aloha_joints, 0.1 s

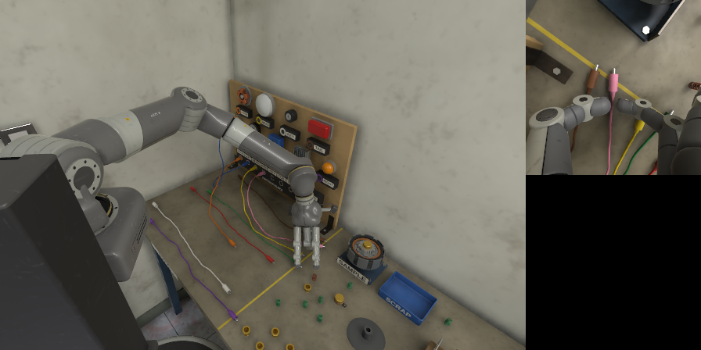R joints 20 92 -59 85 -86 -54 -67, 312 -552 17, -17 -18 -97, -94 32 11, 6, tips 0 -16 158, 30 124 158, 0 14 160, -30 123 159. Torso joints 934. Base. Camera -367 -329 798, 82 -6 -58, -7 -100 0
[0.354, 1.603, -1.031, 1.478, -1.505, -0.950, -1.163, 0.04, 0.000, -0.016, 0.158, 0.030, 0.124, 0.158, 0.000, 0.014, 0.160, -0.030, 0.123, 0.159, 0.934, 0.000, 0.000, 0.000]

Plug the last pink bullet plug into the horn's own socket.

[0.367, 1.620, -1.025, 1.454, -1.502, -0.942, -1.162, 0.04, 0.000, -0.016, 0.158, 0.030, 0.125, 0.157, 0.000, 0.014, 0.160, -0.030, 0.125, 0.156, 0.934, 0.000, 0.000, 0.000]
